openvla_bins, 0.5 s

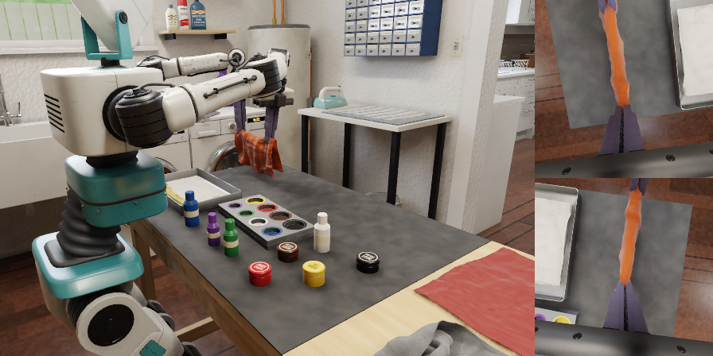R 6 -131 1313, -10 90 43, 83 -17 54, 2. L -96 -175 1455, 5 98 21, -82 16 -54, 2. Base. Camera 448, -3 -95 -31

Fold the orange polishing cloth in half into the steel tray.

106 118 107 123 127 133 0 107 119 107 126 126 133 10 128 128 128
